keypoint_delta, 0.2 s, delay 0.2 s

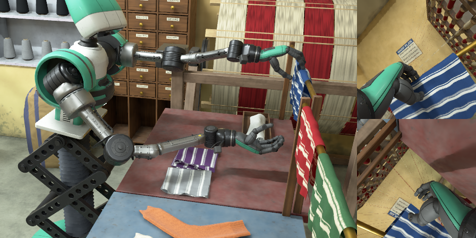R 343 537 1180, 75 -64 -14, 63 77 -12, 49, tips 15 15 124, 21 79 125, 4 79 125, -13 80 122, -28 81 109. L 420 353 1307, 73 67 -13, -66 75 12, 39, tips 15 -20 125, 21 -74 126, 4 -74 126, -12 -74 121, -28 -76 109. Base. Camera 1513, 1 39 92, 100 -3 0

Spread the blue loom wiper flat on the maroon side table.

R501501500500500500500500500t500500500i500500500r500500500l500500500 L494508501501497500495505501t500500500i500506499m500504499r500500500l500500500 B500500500
